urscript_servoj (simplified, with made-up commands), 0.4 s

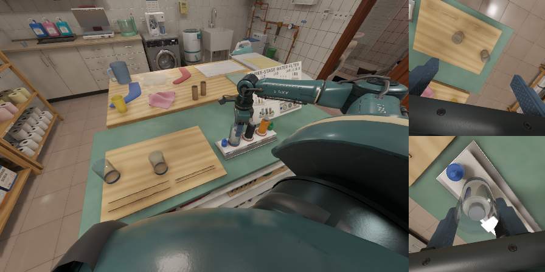R joints 65 81 -75 105 -96 81 -28, 394 -433 132, 1 1 -100, 78 -62 0, 57. L joints 149 3 -119 57 151 -107 47, 415 28 570, 0 0 -100, 0 100 0, 110. Torso joints 495. Base. Head -34 46. Camera 95 -46 564, 58 -39 -72, -57 -82 0
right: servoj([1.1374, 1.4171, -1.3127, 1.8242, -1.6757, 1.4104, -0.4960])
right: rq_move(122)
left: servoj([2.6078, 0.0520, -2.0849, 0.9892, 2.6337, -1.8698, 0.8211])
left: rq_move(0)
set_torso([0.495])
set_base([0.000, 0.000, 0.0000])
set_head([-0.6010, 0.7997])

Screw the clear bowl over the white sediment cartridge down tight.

right: servoj([1.1074, 1.4038, -1.2727, 1.8144, -1.6691, 1.4247, 0.3961])
right: rq_move(140)
left: servoj([2.6064, 0.0528, -2.0856, 0.9893, 2.6330, -1.8694, 0.8199])
set_base([0.000, 0.000, -0.0003])
set_head([-0.5982, 0.7970])
